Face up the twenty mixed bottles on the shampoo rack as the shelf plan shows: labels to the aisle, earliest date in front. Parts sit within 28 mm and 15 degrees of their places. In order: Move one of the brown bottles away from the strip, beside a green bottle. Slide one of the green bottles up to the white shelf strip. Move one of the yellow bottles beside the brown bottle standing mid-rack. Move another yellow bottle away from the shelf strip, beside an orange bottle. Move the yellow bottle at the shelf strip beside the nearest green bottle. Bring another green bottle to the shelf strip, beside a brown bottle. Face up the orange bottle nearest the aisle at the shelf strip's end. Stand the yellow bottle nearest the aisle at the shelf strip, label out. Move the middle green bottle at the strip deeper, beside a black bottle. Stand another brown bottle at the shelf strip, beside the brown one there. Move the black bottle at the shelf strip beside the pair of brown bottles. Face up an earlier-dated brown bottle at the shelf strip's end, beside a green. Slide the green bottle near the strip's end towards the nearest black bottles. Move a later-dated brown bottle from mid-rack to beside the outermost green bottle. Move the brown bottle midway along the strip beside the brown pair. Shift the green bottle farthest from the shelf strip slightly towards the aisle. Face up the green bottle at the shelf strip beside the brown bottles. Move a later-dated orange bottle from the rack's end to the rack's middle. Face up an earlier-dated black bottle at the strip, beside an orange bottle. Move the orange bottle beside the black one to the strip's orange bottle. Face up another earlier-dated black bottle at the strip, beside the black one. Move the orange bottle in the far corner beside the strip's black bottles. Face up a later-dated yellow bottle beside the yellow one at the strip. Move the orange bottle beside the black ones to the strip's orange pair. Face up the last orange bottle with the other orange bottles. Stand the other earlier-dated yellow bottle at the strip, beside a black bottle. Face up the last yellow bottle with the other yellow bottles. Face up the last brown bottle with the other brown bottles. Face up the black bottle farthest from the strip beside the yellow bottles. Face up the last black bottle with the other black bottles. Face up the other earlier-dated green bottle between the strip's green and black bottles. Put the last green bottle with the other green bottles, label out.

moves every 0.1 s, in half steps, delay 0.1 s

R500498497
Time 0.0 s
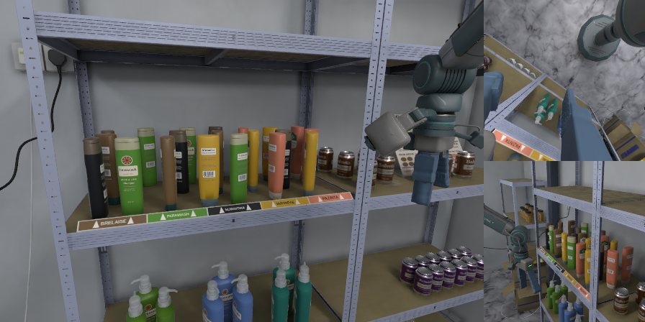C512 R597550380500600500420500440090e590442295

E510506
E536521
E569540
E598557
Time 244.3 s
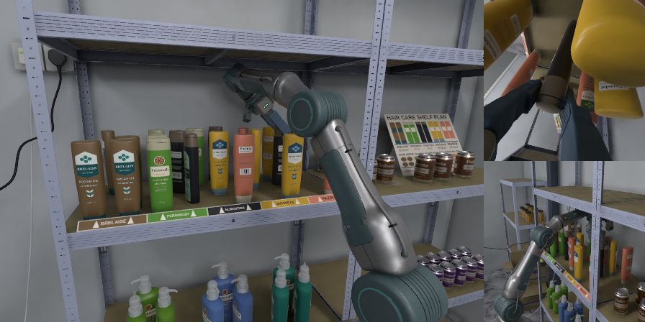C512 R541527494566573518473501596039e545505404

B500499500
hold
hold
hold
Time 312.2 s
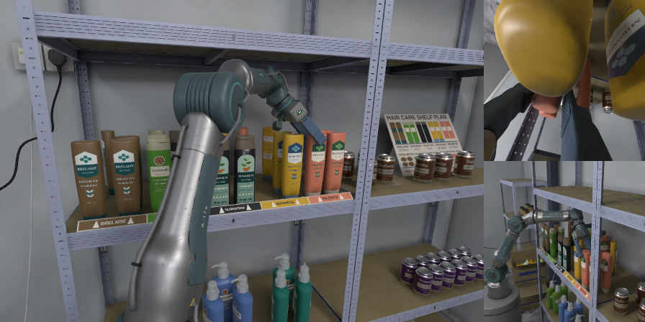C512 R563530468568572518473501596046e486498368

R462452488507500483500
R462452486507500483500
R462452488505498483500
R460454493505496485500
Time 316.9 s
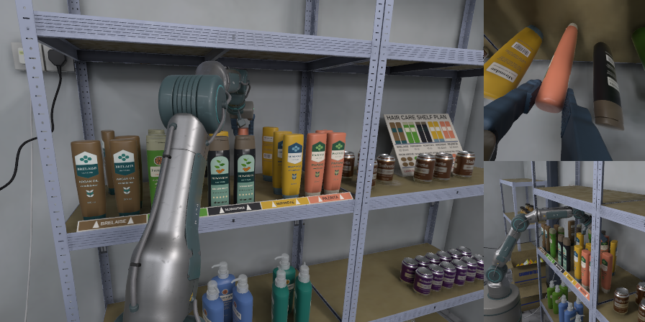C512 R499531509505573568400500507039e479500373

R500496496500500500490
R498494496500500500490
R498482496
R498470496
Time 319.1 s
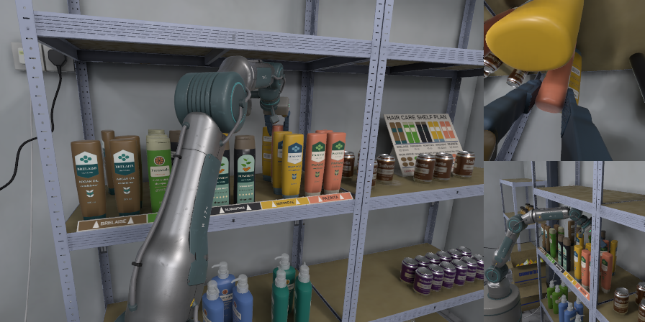C512 R536527498518574565404500527039e489500371

R551494501501534498500
R534494500502538499500
R522494501502538499500
R514494501502538499500
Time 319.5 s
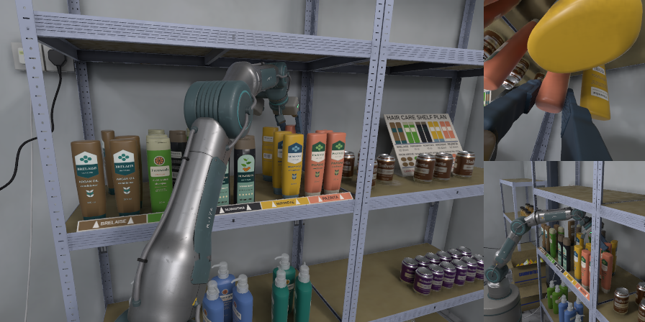C512 R546527498534573559413500550039e490503376

R513496502499538498500
R512494499500538500500
R512496498502536499500
R514494492501536499500
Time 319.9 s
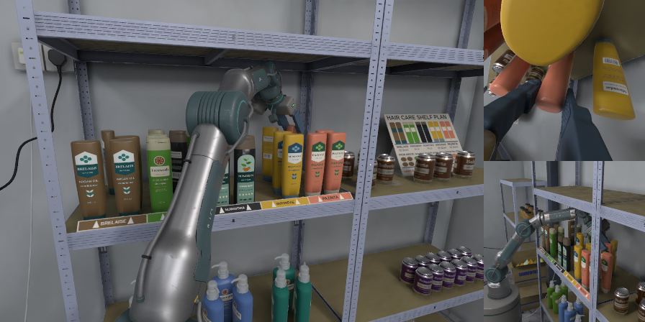C512 R549527499548574547430500572039e489508384

R515496484501538499500
R519496469501538498500
R522496457499536497500
R522494450498532499500
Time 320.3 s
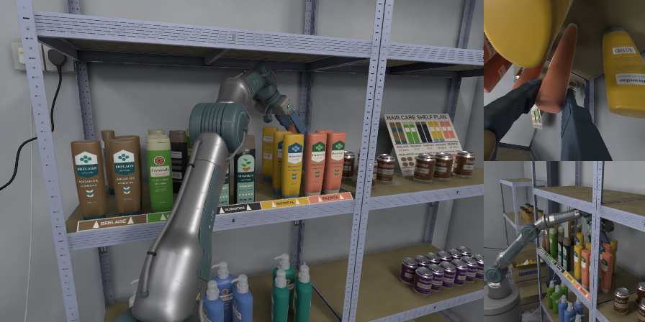C512 R554527495560573533452500588039e489512389

R518496451500530500500
R512500457500522500500
R508504467500514500500
R502508480
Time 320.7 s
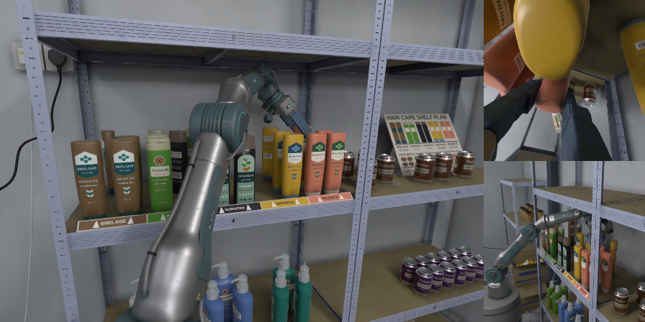C512 R557527487565573521470500595039e489511387

R500510492
R497508495
R497506495
R497502495
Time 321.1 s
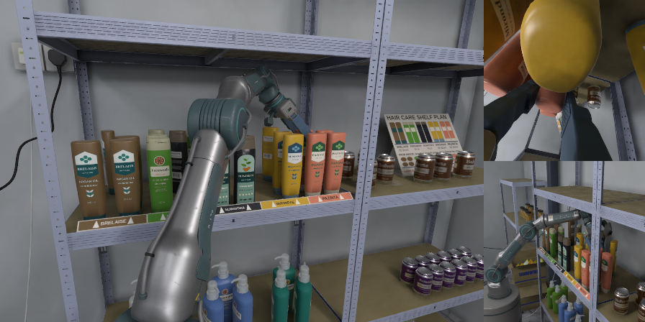C512 R558530485565573520471500596039e489509385

hold
hold
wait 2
R498498499500502500515
R498498501500502500507
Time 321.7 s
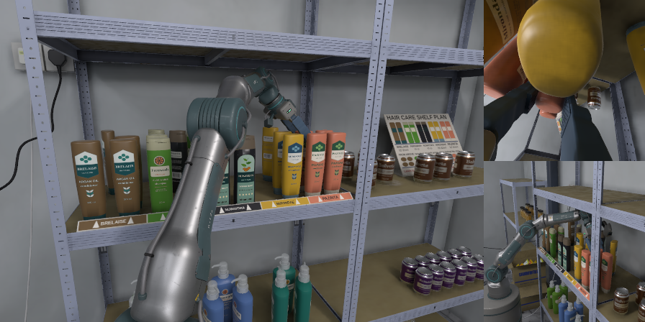C512 R558530485565573520471500596039e489510386

R498498501500500500500
hold
R497496495
hold
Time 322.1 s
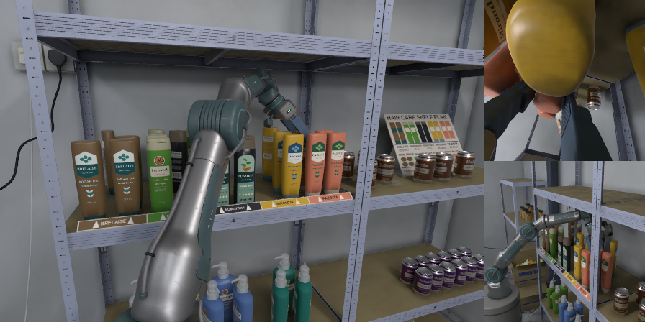C512 R558531486565573519472500596046e489510386

hold
hold
R485480493502500492500
R472462489505500485500
R458448485506500481500
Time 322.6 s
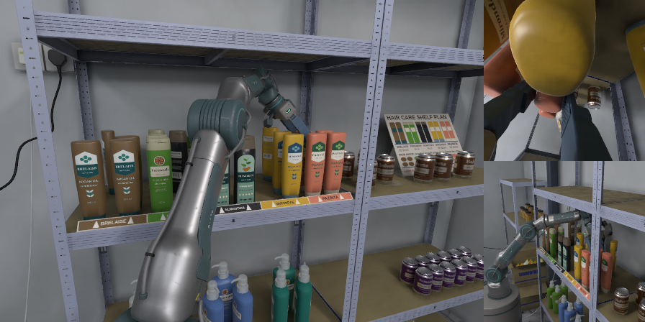C512 R556528486568571520472500596046e486508384

R459448483504500480500
R458452485503500482500
R452458487505500485507
R435470485504500489500
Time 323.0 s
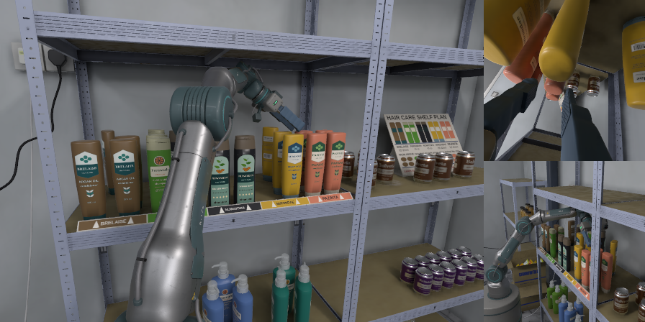C512 R547518483576561522472501596046e479503378

R418484486502502494500
R402492485
R393496487500502500500
R390498484500502500500
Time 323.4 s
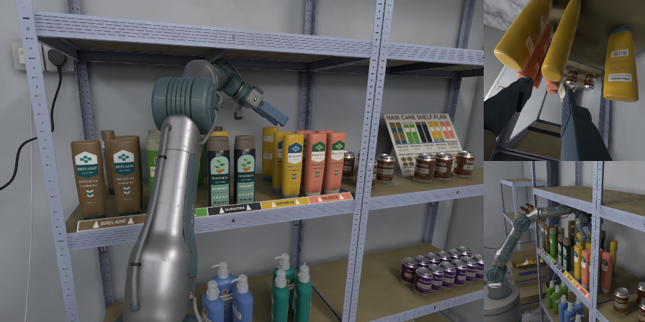C512 R529516481579557523472500596053e472500374

R390498484
R390498483500502500500
R388498483
R388498485499504502500
